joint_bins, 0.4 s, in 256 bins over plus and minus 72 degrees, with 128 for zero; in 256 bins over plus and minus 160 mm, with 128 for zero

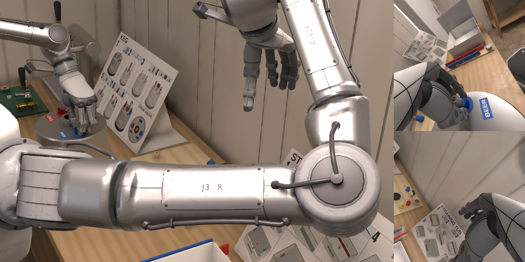R joints 62 86 -16 112 -93 99 -139, 499 -332 539, 0 0 -100, 100 0 0, 104, tips 9 -10 133, 25 112 135, 7 113 135, -11 113 131. L joints 75 69 -80 97 128 -59 -69, 604 262 222, 0 0 -100, 15 99 0, 16, tips 16 -35 134, 26 -68 135, 6 -67 135, -11 -44 65. Torso joints 768. Base. Camera -367 -786 980, 73 50 -48, 58 -82 3

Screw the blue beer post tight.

128 128 128 128 128 128 128 255 128 128 128 128 128 128 128 128 128 128 128 128 127 124 131 122 129 115 114 1 127 128 128 128 128 128 128 128 128 128 127 126 128 128 128 128
